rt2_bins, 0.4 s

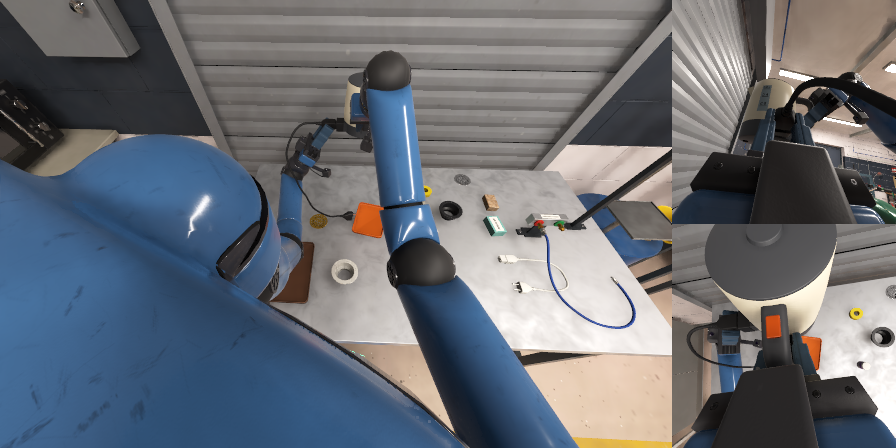R 554 386 1248, 43 45 -78, 70 -71 -3, 25. L 528 499 1206, 40 -41 82, -76 -65 5, 26. Base. Head 43 54. Camera 84 50 1609, 42 40 -81, 68 -73 0

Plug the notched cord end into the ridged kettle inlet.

0 131 128 127 132 131 136 255 128 128 128 122 121 116 255 128 128 128 128 128
